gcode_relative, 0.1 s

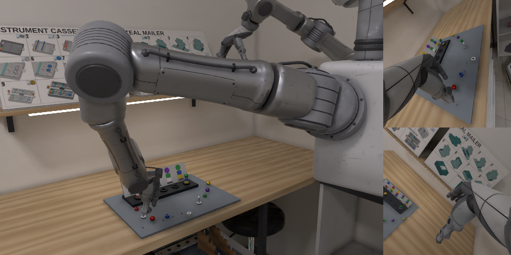R 545 -138 452, 0 0 -100, 100 0 0, 104, tips 9 -10 133, 25 112 135, 7 113 135, -11 113 131. L 529 289 49, 1 -2 -100, -50 86 -2, 12, tips 16 -31 122, 18 -71 124, 6 -46 80, -11 -43 71. Base. Camera -158 824 497, 67 -70 -23, -73 -69 -2

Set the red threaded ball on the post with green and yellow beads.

T2 G91 G1 X0.0 Y0.0 Z0.0 A0.0 B0.0 C0.0 S11.6
